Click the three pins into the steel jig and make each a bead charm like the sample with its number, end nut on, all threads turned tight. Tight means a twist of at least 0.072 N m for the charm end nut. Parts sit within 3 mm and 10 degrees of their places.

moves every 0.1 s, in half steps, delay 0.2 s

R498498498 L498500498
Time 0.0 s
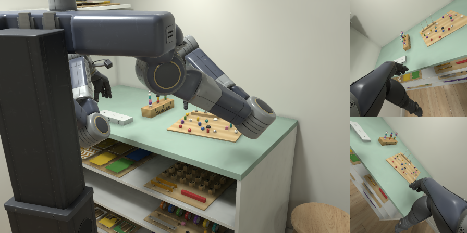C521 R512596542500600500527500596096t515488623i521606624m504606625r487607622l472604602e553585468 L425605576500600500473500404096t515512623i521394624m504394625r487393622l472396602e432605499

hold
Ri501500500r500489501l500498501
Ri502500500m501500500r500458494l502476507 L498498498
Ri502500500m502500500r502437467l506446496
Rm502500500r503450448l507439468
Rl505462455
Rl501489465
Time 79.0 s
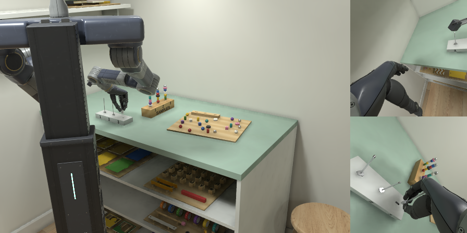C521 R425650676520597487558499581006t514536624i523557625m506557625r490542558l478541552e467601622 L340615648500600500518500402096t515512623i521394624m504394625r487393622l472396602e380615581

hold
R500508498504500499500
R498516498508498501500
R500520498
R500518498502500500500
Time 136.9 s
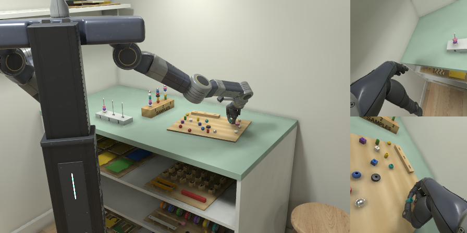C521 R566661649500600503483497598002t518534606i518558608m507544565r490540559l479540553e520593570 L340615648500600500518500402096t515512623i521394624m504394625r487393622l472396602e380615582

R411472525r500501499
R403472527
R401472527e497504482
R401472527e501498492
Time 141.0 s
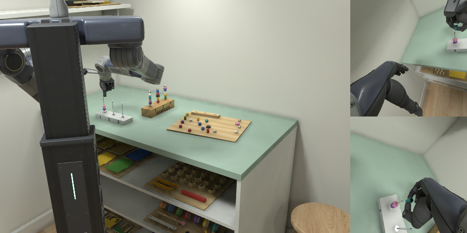C521 R400639697499600503483497599002t518534606i518558608m507544564r490542558l478541552e472591628 L340615648500600500518500402096t515512623i521394624m504394625r487393622l472396602e380615581

R497508496
R499508496
R500508498
R500506498
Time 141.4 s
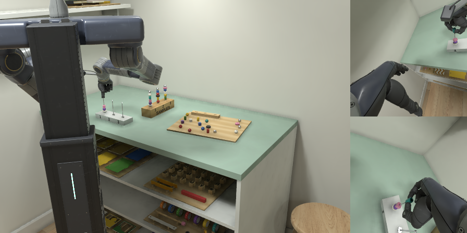C521 R398641697500600503483497599002t518534606i518558608m507544564r490542558l478541552e471592628 L340615648500600500518500402096t515512623i521394624m504394625r487393622l472396602e380615581

hold
hold
R500498498
hold
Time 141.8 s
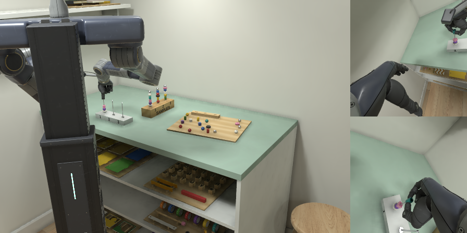C521 R398643697499600503483497599002t518534606i518558608m507544564r490542558l478541552e470592627 L340615648500600500518500402096t515512623i521394624m504394625r487393622l472396602e380615581

hold
R500516498
R500534500
R500540500
R500536498t500501500i501496498
R500520498i500499500
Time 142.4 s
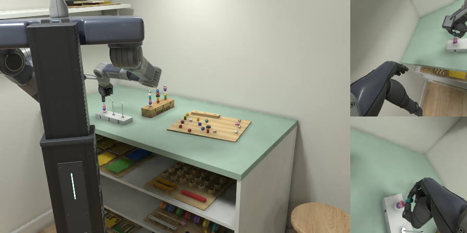C521 R398647697499600503483497599002t518534606i518558608m507544564r490542558l478541552e470594627 L340615648500600500518500402096t515512623i521394624m504394625r487393622l472396602e380615581

R501506496t500499500i500501500
Rt500498500i500502500
R500498498t500496501i500503500
Rt500495501i499504500
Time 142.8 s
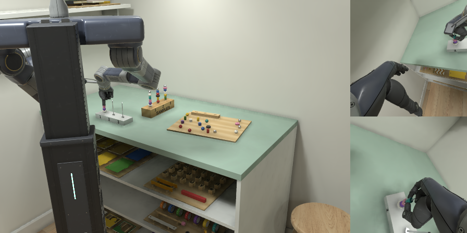C521 R398652697499600503483497599004t518533606i518559608m507544564r490542558l478541552e469596626 L340615648500600500518500402096t515512623i521394624m504394625r487393622l472396602e380615581

Rt500497500i499505500m500499505r500498503l500498502
Rt500499499m500500506r500498504l501498503
Rm499500506r500499503l501499506
Rm499500505r500500502
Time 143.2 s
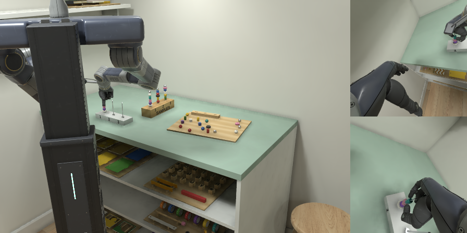C521 R398652697499600503483497599010t518528607i518563608m507544565r490542558l478541553e469596626 L340615648500600500518500402096t515512623i521394624m504394625r487393622l472396602e380615581

Rm500499504r500500502l500500503
Rm500500502r500500502l500500502
Rm500500502r500500502
Rr500500502
Rr500500502
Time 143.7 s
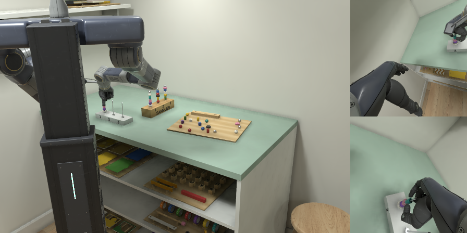C521 R398651697499600503483497599011t518529606i517565608m506543573r490541563l478539559e469596626 L340615648500600500518500402096t515512623i521394624m504394625r487393622l472396602e380615581

hold
hold
hold
R502498498
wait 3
R500478498e501486508
R502456498t500498500i500502499e506478511
R507442495500504500500e510478511
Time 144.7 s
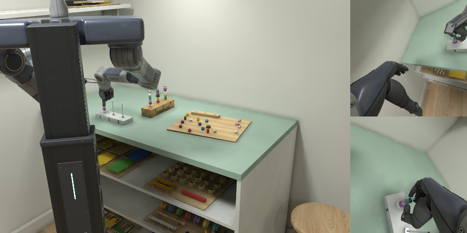C521 R398651697499600503483497599011t518529606i517565608m506543574r490541565l479539560e469596626 L340615648500600500518500402096t515512623i521394624m504394625r487393622l472396602e380615581

R513440492500506500500i500502500e513480508
R530454485500512500500
R549472479500518500500
R568488470500524498500
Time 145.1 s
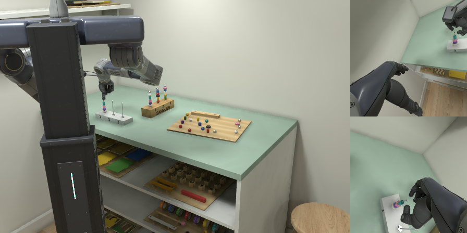C521 R400640697499600503486497599013t518527606i517567607m506543574r490541565l479539560e472592627 L340615648500600500518500402096t515512623i521394624m504394625r487393622l472396602e380615581

R586496463500530498500e550516470
R593498460500532500500e555518463
R595500458498534500500e552520458
R597502457498534500500e548520454
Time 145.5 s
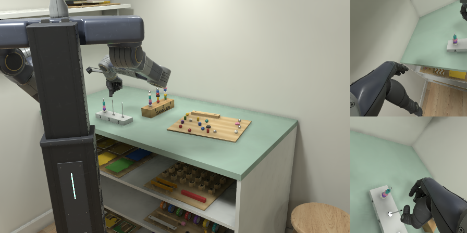C521 R414637691500600504504496600014t518527606i517567608m506543574r490541565l479539560e482594622 L340615648500600500518500402096t515512623i521394624m504394625r487393622l472396602e380615581

R597504459500534498500e545520451
R597508459500534498500e541520449
R597510457498534498500e538520446
R597512457498534498500e534518444
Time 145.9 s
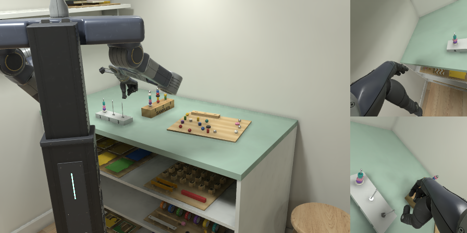C521 R436637682501600504530496595014t518527606i517567608m506543574r490541565l479539560e494599612 L340615648500600500518500402096t515512623i521394624m504394625r487393622l472396602e380615581

R595512460500534498500e532516441
R595512460500534500500e527516439
R595514458500532500500e525514440
R595512460500532498500e522512442
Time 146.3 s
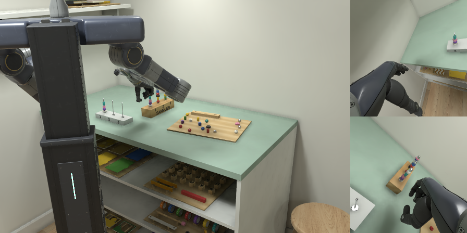C521 R458639673502600503553496584014t518527606i517567608m506543574r490541565l479539560e502603598 L340615648500600500518500402096t515512623i521394624m504394625r487393622l472396602e380615581

R593512460498534498500e516510443
R593512460498534500500e514508445
R595514458500534500500e512506446
R595512458500534498500e508504448
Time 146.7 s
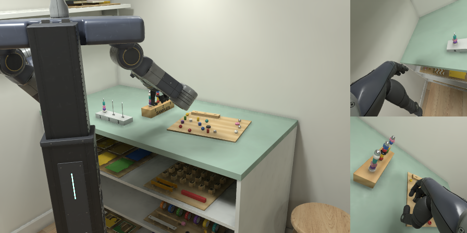C521 R479643665502600502573497568014t518527606i517567608m506543574r490541565l479539560e507606584 L340615648500600500518500402096t515512623i521394624m504394625r487393622l472396602e380615582

R595510460500534498500e505502453
R595512460500534498500e504502457
R595512460500534498500e503502463
R593512460500534500500e503500467
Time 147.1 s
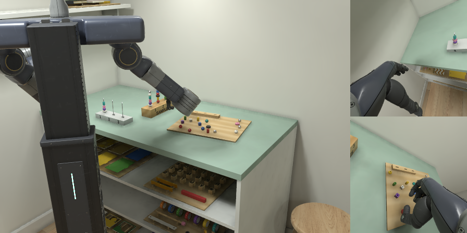C521 R501646656503600502588497547014t518527606i517567608m506543574r490541565l479539560e509607571 L340615648500600500518500402096t515512623i521394624m504394625r487393622l472396602e380615582

R595512460500534500500e502498473
R595510460500534498500e503498477
R595510460500534498500e504496483
R593512458500532500500e504494489
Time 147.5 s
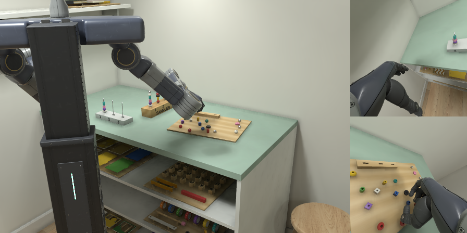C521 R523649647503600501597497522014t518527606i517567608m506543574r490541565l479539560e510608563 L340615648500600500518500402096t515512623i521394624m504394625r487393622l472396602e380615582

R595512458500532500500e507492493
R595510460500534498500e508490501
R593510460500534498500e509488509
R589510462500532498500e512486512
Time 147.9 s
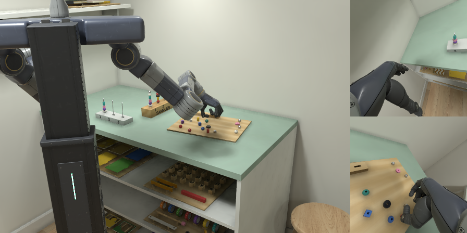C521 R544652638503600500600497497014t518527606i517567608m506543574r490541565l479539560e511606560 L340615648500600500518500402096t515512623i521394624m504394625r487393622l472396602e380615582

R580510464502528498500e512488514
R561506473502522500500e510488513
R541502480500516500500
R519500489
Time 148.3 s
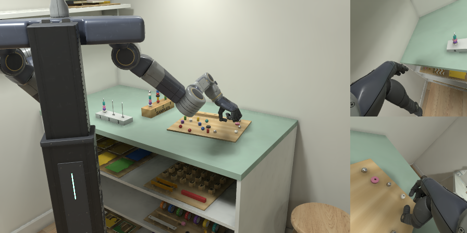C521 R564655630503600499596497472014t518527606i517567608m506543574r490541565l479539560e513604562 L340615648500600500518500402096t515512623i521394624m504394625r487393622l472396602e380615582

R503498495
hold
R498498498
hold
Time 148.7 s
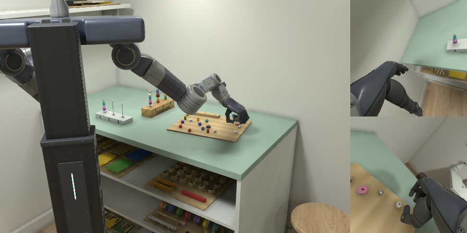C521 R570655628503600499594497466014t518527606i517567608m506543574r490541565l479539560e514602564 L340615648500600500518500402096t515512623i521394624m504394625r487393622l472396602e380615582

hold
hold
R498498498
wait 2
R498512502
R499530504
R500542502
R500546502
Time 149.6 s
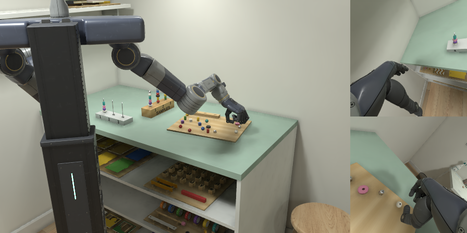C521 R570657628503600499594497466014t518527606i517567608m506543574r490541565l479539560e514603564 L340615648500600500518500402096t515512623i521394624m504394625r487393622l472396602e380615582

R498538500
R498526498
R498512498
hold
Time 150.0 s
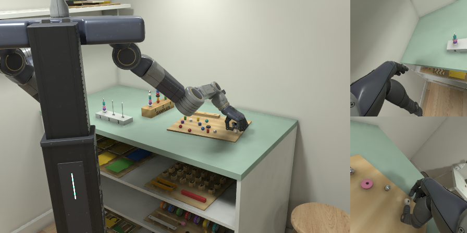C521 R570666629503600499594497466014t518527606i517567608m506543574r490541565l479539560e512605567 L340615648500600500518500402096t515512623i521394624m504394625r487393622l472396602e380615582

hold
Rt500504500i500496500
Rt500505500i500495500
Ri501495500
Ri501495500
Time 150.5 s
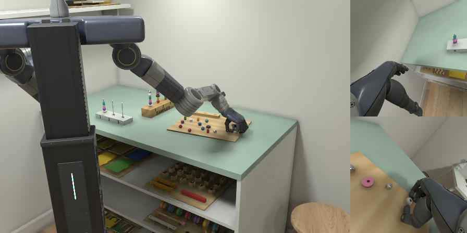C521 R570668629503600499594497466013t518527606i517567608m506543574r490541565l479539560e511606567 L340615648500600500518500402096t515512623i521394624m504394625r487393622l472396602e380615582

Rt500501500i501495500
Rt500497500i500499500
Rt500500499i500498498m500500499r500500499l500500499
Rt500502498m500500497r500500497l501500497
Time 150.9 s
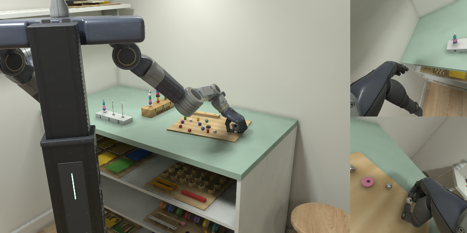C521 R570668629503600499594497466006t518531606i518561608m506543574r490541565l479539560e511606567 L340615648500600500518500402096t515512623i521394624m504394625r487393622l472396602e380615582

Rt500504499i500496498
Rm500500497r500500497
Rm500500497r500500497l500500498
Rt500503499i501496499m500500497l500500498
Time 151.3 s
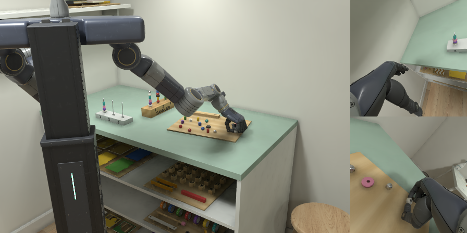C521 R570668629503600499594497466006t518531606i518560607m506543572r490541563l479539557e511606567 L340615648500600500518500402096t515512623i521394624m504394625r487393622l472396602e380615582

Rm500500497r500500497l500500498
R497496496m500500497l501501498
R498478498e508492497
R494458501m500501498r500501499l500501498e511488492
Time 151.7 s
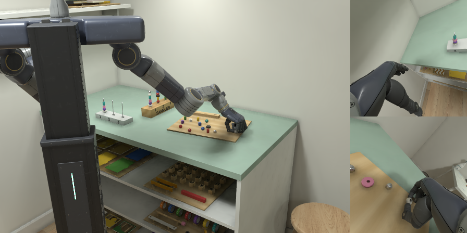C521 R570668629503600499594497466005t518532606i518560608m506543568r490540560l479539555e511606567 L340615648500600500518500402096t515512623i521394624m504394625r487393622l472396602e380615582

R482450505500494500500e508492487
R465454511500486500500e504496483
R444464520500478500500m500500499r500501499e495504482
R425476527500474500500e490510485
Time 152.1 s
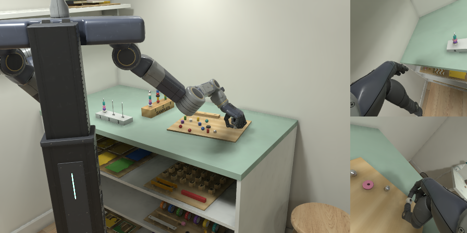C521 R569661630503600499595496468005t518532606i518560608m506544566r490541558l478541553e513604565 L340615648500600500518500402096t515512623i521394624m504394625r487393622l472396602e380615582

R412482533500470500500e488512490
R404484536500466500500e491512493
R402484537500466500500e492510499
R401484539500466500500e493508505
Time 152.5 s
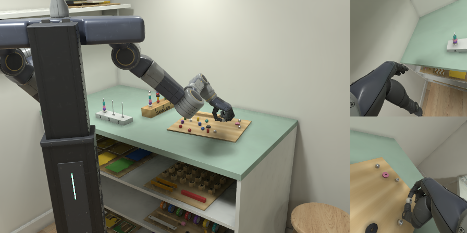C521 R553655636504600500599496487005t518532606i518560608m506544565r490542558l478541552e511606561 L340615648500600500518500402096t515512623i521394624m504394625r487393622l472396602e380615582

R401482539500466502500e496504513
R403482539500466502500e498502516
R402484537500466500500e499502522
R402484537500464500500e498502529
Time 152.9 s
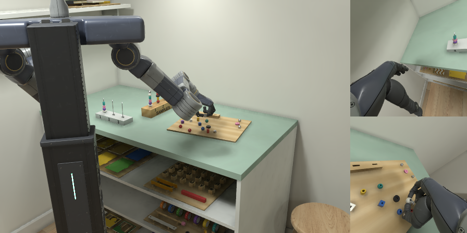C521 R531652645504600501599496513005t518532606i518560608m506544565r490542557l478541552e510608562 L340615648500600500518500402096t515512623i521394624m504394625r487393622l472396602e380615582

R403482539500464500500e499500535
R401482539500466502500e498498543
R402484537500466502500e497496547
R402484537500466500500e493494550
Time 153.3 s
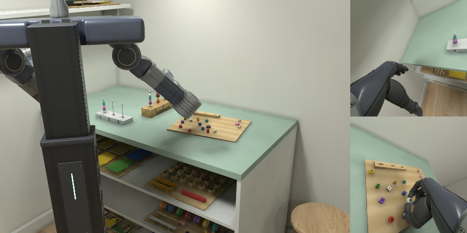C521 R510648654504600501592496540005t518532606i518560608m506544565r490542557l478541552e509608568 L340615648500600500518500402096t515512623i521394624m504394625r487393622l472396602e380615582

R402482537500466500500e492494554
R403482539500466500500e490492558
R403482539502466500500e487490561
R402482537502466502500e483490561
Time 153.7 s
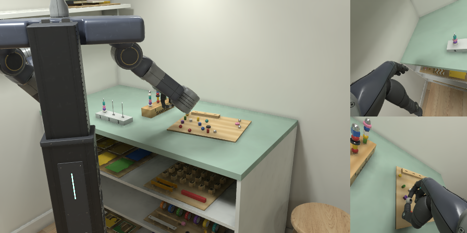C521 R488645663503600502578496562005t518532606i518560608m506544565r490542557l478541552e508607579 L340615648500600500518500402096t515512623i521394624m504394625r487393622l472396602e380615582

R402484537500466502500e479488564
R403482539500466500500e475484564
R400482537500466500500e471482563
R402484537500466500500e469482561
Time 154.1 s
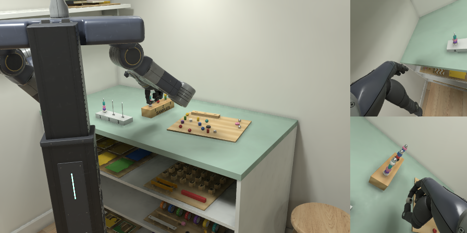C521 R466641672503600503559496580005t518532606i518560608m506544565r490542557l478541552e504604593 L340615648500600500518500402096t515512623i521394624m504394625r487393622l472396602e380616582

R402486537500464502500e464482560
R403488539502464502500e462480556
R403490539502466502500e456478555
R400496537500466500500e451478554
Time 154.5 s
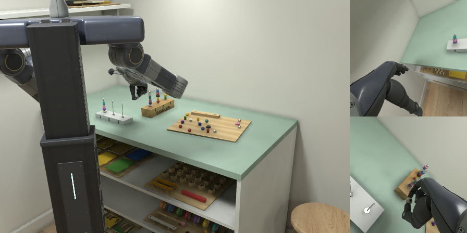C521 R444638681502600503536497593005t518532606i518560608m506544565r490542557l478541552e497600608 L340615648500600500518500402096t515512623i521394624m504394625r487393622l472396602e380615581

R400500537502466500500e447482548
R403502539502466502500e446482542
R408504536500468502500e445480538
R416502533500470502500e446480534
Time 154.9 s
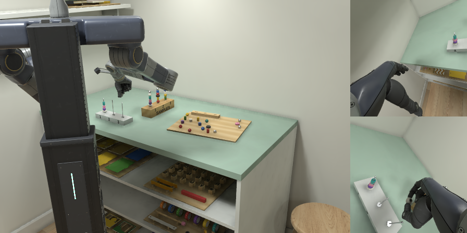C521 R422637690501600503510497599005t518532606i518560608m506544565r490542557l478541552e486595620 L340615648500600500518500402096t515512623i521394624m504394625r487393622l472396602e380615581

R435502524502476502500
R458500516502484500500
R481500507
hold
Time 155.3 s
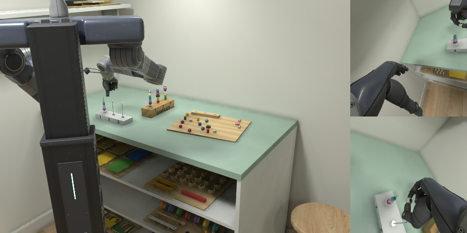C521 R404638697500600503487497599005t518532606i518560608m506544565r490542557l478541552e475591627 L340615648500600500518500402096t515512623i521394624m504394625r487393622l472396602e380615581

R502498498502500502500
hold
R500500498
R493502497
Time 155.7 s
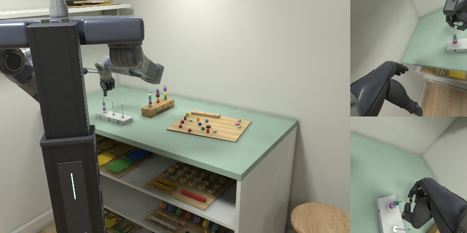C521 R401638698500600504484496599005t518532606i518560608m506544565r490542557l478541552e473591628 L340615648500600500518500402096t515512623i521394624m504394625r487393622l472396602e380615581

R485504494
R485506492
R489508494
R493510495
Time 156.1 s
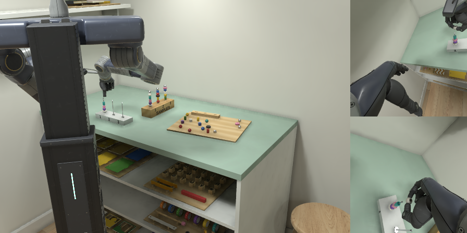C521 R400639698500600504484496599005t518532606i518560608m506544565r490542557l478541552e472591628 L340615648500600500518500402096t515512623i521394624m504394625r487393622l472396602e380615581

R497510496
R500510498
R500508498
hold
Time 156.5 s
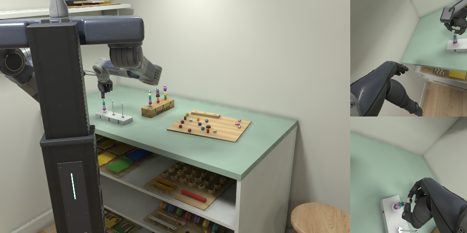C521 R398641697500600504484496599005t518532606i518560608m506544565r490542557l478541552e470592628 L340615648500600500518500402096t515512623i521394624m504394625r487393622l472396602e380615581

hold
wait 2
R502498498
hold
R502498498
